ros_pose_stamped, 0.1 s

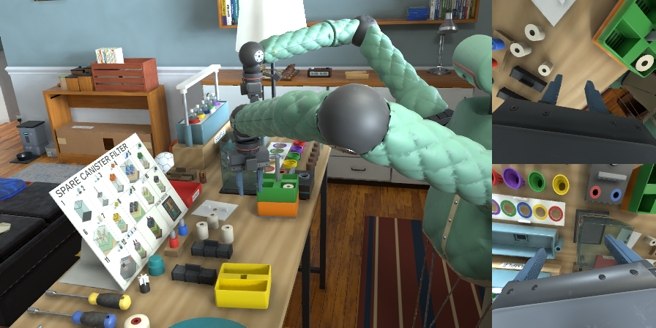R 641 -476 247, 0 0 -100, 0 100 0, 110. L 691 -106 138, 0 0 -100, -99 -12 0, 44. Base. Camera 754 1066 717, -4 -92 -39, -100 7 -5
right_pose: {position: {x: 0.6407, y: -0.4757, z: 0.2470}, orientation: {x: 0.000, y: -1.000, z: -0.001, w: 0.001}}
right_gripper: {position: 0.1100}
left_pose: {position: {x: 0.6912, y: -0.1058, z: 0.1385}, orientation: {x: 0.750, y: -0.661, z: 0.000, w: 0.003}}
left_gripper: {position: 0.0441}
base: {forward: 0.0000, left: 0.0000, turn_left: 0.000}

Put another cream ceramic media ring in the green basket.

right_pose: {position: {x: 0.6406, y: -0.4756, z: 0.2470}, orientation: {x: 0.000, y: -1.000, z: -0.001, w: 0.000}}
left_pose: {position: {x: 0.7309, y: -0.0811, z: 0.1236}, orientation: {x: 0.784, y: -0.621, z: 0.003, w: 0.000}}
